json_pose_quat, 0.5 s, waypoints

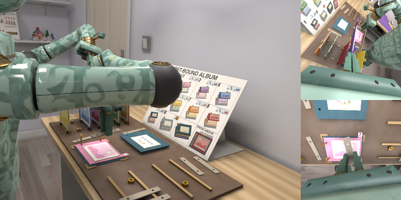R 411 -37 96, -1 -3 -100, 25 -97 2, 17. L 497 316 248, -11 -74 -66, -93 -16 33, 1. Camera 111 -741 401, 53 81 -25, 84 -54 5
{"right": {"position": [0.411, -0.037, 0.096], "rotation": [0.013, 0.992, 0.125, -0.008], "gripper": 0.017}, "left": {"position": [0.497, 0.316, 0.248], "rotation": [0.365, 0.735, -0.538, 0.193], "gripper": 0.001}}

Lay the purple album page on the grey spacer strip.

{"right": {"position": [0.377, -0.001, 0.082], "rotation": [0.001, 1.000, 0.002, 0.000], "gripper": 0.000}, "left": {"position": [0.476, 0.317, 0.246], "rotation": [0.452, 0.787, -0.406, 0.107], "gripper": 0.000}}
